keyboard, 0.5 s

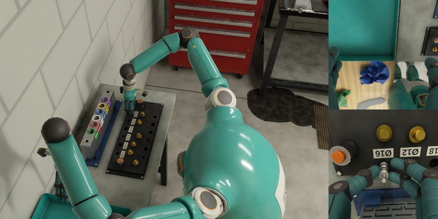R -163 1270 1150, 0 100 -2, -19 -2 -98, 12, tips 0 -13 145, 12 19 146, -12 14 144. L -291 970 589, 0 100 0, 24 0 97, 126, tips 0 75 145, 12 -74 147, -12 -74 147. Base. Camera 1305, 0 74 67, 100 1 0

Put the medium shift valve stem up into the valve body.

R> a1 r17 s1 x12
